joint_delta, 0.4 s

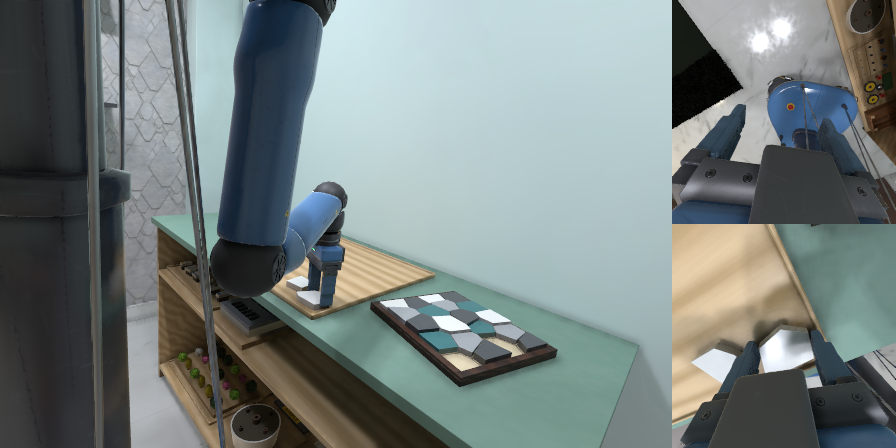R joints 22 -18 123 0 -106 47, 304 -307 790, 0 0 -100, -93 -36 0, 67. L joints 2 -17 127 0 -111 -2, 321 225 817, 0 0 -100, 0 -100 0, 94. Torso joints 657. Base. Camera -441 -262 1133, 97 -8 -23, -6 -99 11

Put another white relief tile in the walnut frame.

R509509531500460491490 B500500500
